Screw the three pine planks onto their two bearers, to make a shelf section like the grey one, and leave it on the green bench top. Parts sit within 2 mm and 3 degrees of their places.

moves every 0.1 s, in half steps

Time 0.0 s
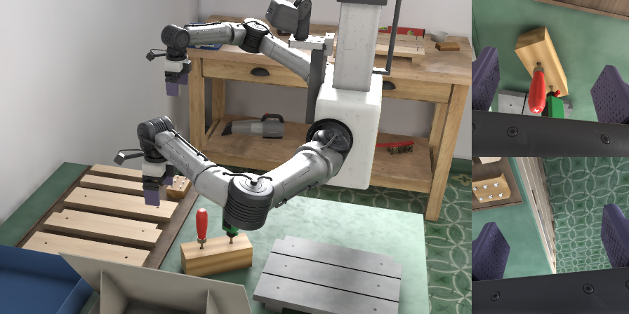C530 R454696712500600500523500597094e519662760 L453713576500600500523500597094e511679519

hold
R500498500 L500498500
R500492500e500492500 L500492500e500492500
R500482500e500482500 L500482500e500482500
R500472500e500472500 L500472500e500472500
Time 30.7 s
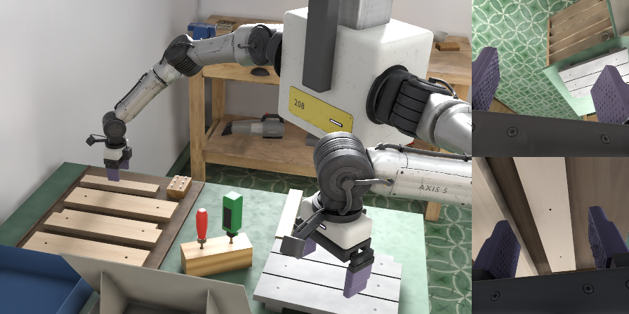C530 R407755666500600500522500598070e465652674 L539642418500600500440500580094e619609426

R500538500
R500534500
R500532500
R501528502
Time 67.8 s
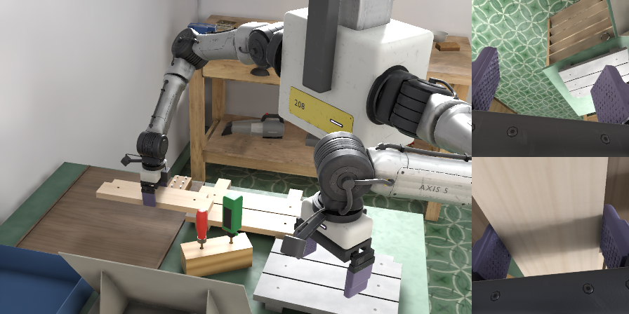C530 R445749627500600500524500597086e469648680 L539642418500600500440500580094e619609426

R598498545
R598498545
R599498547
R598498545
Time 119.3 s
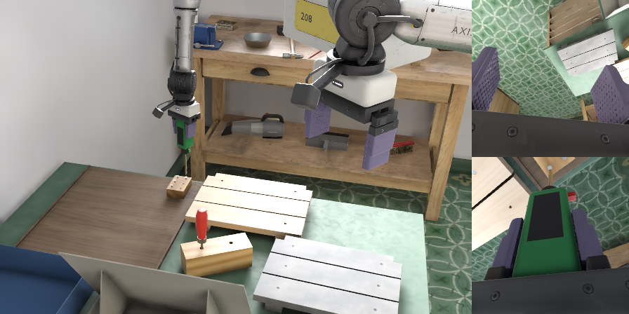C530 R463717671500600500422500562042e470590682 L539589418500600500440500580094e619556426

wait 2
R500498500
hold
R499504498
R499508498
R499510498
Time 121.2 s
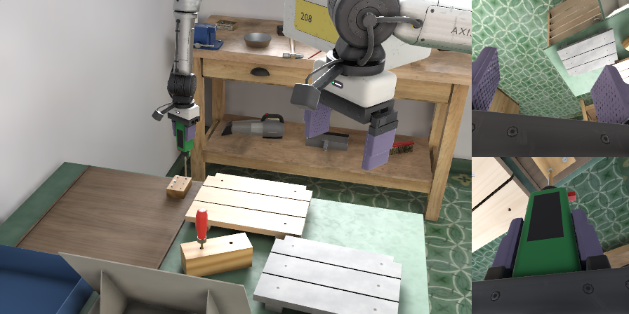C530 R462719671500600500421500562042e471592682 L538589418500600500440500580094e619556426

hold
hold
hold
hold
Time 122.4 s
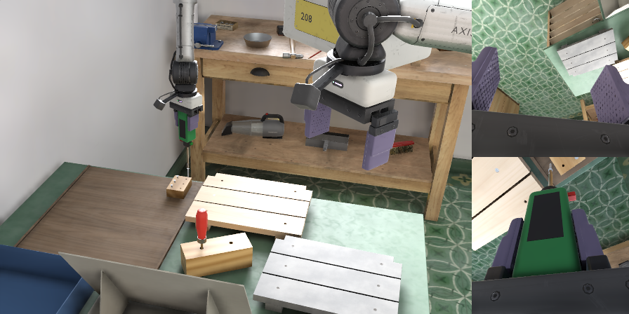C530 R466706661500600500421500562042e469581684 L539589418500600500440500580094e619556426

R539500405
R539500403
R537498404
R538498405e498548481
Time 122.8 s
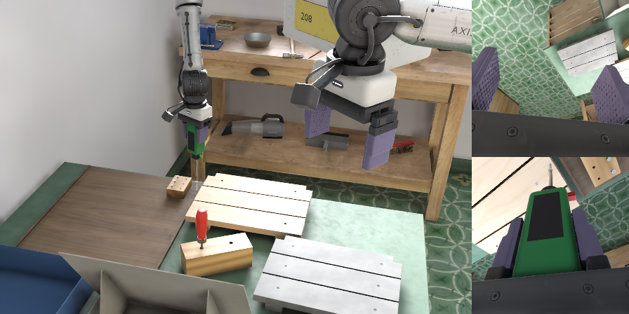C530 R474706641500600500422500562042e470590682 L539589418500600500440500580094e619556426

R537498408
R532502417
R523512445
R511522475
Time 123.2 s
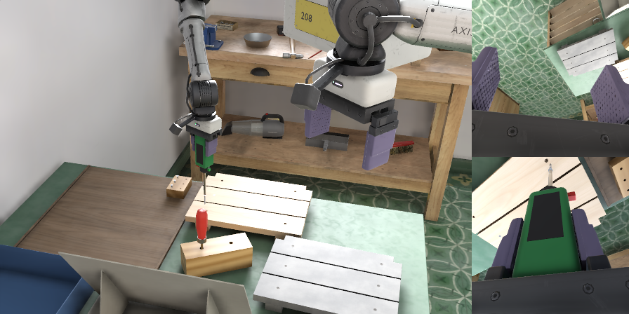C530 R481707624500600500422500562042e470601678 L539589418500600500440500580094e619556426

R503518492
R501508497
R500502500
hold
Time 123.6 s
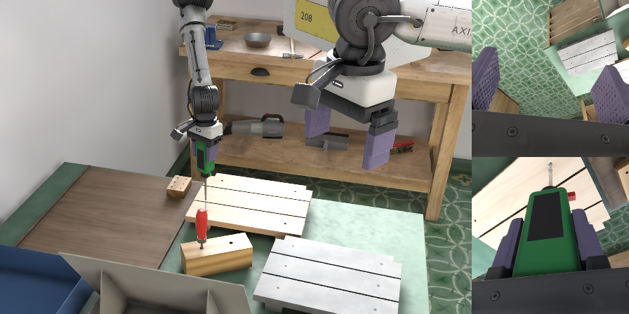C530 R482710623500600500422500562042e471604677 L539589418500600500440500580094e619556426

hold
hold
hold
R500502500
R500504500
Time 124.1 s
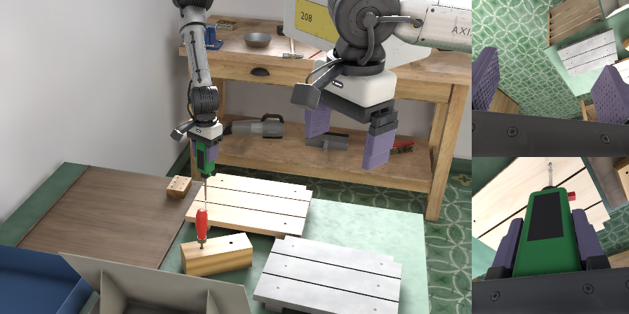C530 R482711623500600500422500562042e471604677 L539589418500600500440500580094e619556426

R500506500
R501508502
R500510500
R500510500
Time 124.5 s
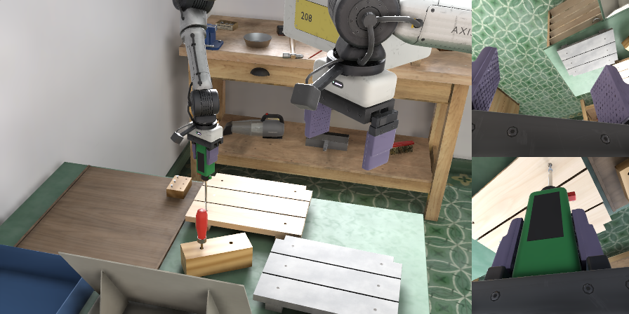C530 R482713623500600500422500562042e471605676 L539589418500600500440500580094e619556426

R500508500
R500508500
R500508500
R498508501
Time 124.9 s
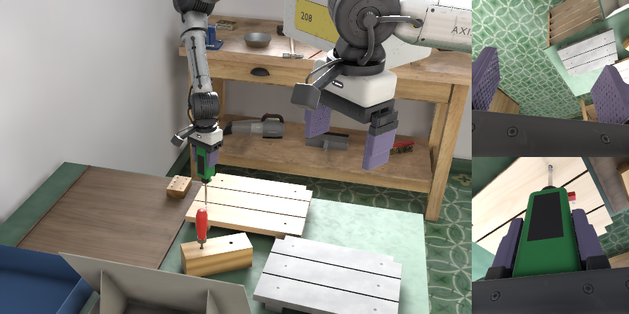C530 R482715623500600500422500562042e472607675 L539589418500600500440500580094e619556426

R498506501
R500506500
R500508500
R500508500
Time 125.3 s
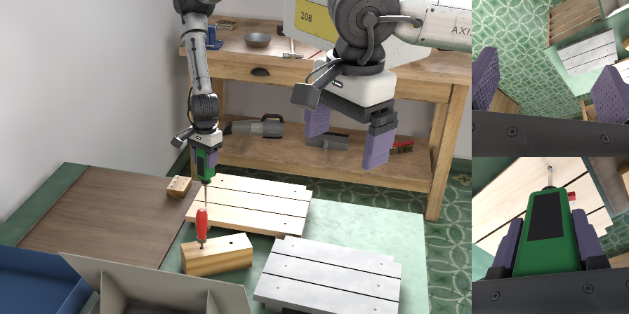C530 R482716623500600500421500562042e472608675 L538589418500600500440500580094e619555426

hold
hold
hold
hold
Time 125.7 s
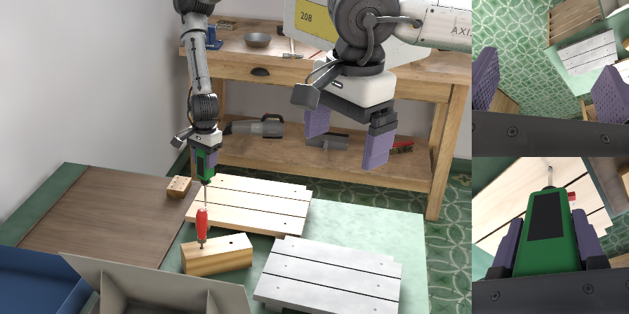C530 R481716623500600500421500562042e472608675 L538589419500600500440500580094e619556426

hold
hold
hold
hold
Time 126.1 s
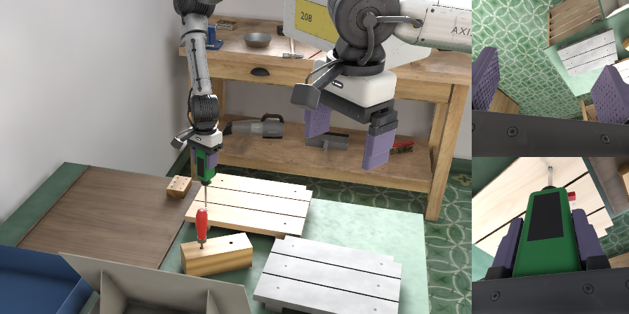C530 R482717623500600500421500562042e472609675 L539589418500600500440500580094e619556426

R500496500
R500492500
R496492502
R495496504
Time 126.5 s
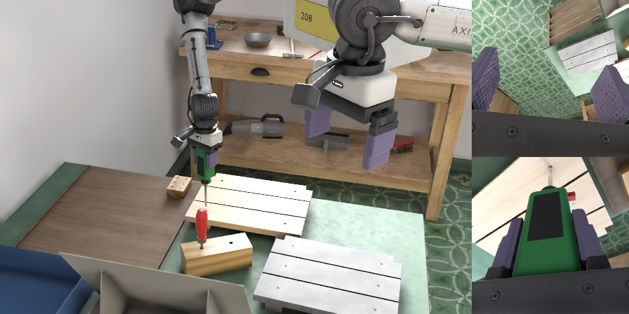C530 R481716623500600500422500562042e472608675 L539589418500600500440500580094e619556426

R495500503
R498504501
R500504500
R500506500
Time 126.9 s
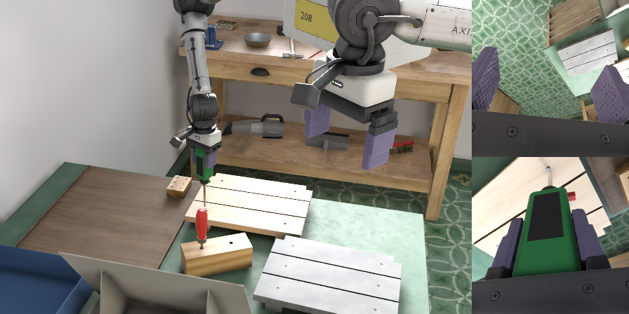C530 R481716623500600500421500562042e472608675 L538589418500600500440500580094e619555426

hold
R502506499
hold
hold
